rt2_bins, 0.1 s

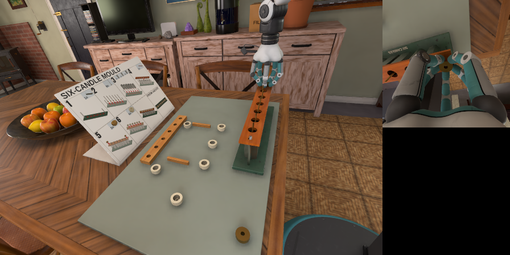R 471 -229 142, 0 0 -100, -85 -53 0, 24, tips 0 -20 146, 18 -6 146, 11 16 146, -13 16 146, -19 -8 146. Base. Camera 275 525 455, 52 -64 -56, -82 -56 -12

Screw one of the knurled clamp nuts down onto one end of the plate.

0 128 128 128 128 128 89 241 128 128 128 128 128 128 128 128 128 128 128 128 128 128 128 128 128 128
